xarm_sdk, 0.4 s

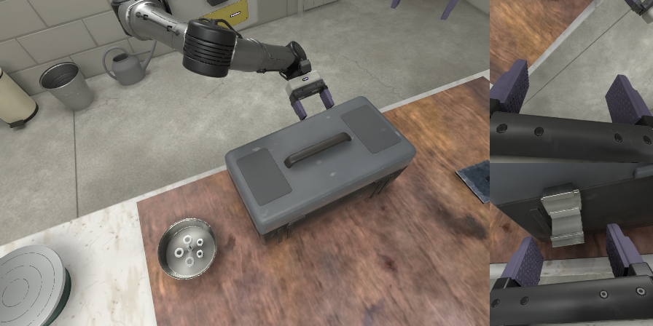R 497 84 108, 91 -10 -39, -11 -99 0, 77. L 548 294 354, 8 -15 -99, -89 -45 0, 94. Camera 910 -322 732, -50 19 -84, 50 86 -10
right.set_servo_cartesian([496.9, 83.8, 107.6, 179.3, -67.0, -5.7])
right.set_gripper_position(694)
left.set_servo_cartesian([547.7, 294.3, 354.3, 179.9, -9.9, -63.5])
left.set_gripper_position(850)

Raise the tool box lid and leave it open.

right.set_servo_cartesian([503.2, 13.6, 139.4, 178.3, -81.9, -4.5])
right.set_gripper_position(777)
left.set_servo_cartesian([547.6, 294.3, 354.1, 179.9, -9.9, -63.5])
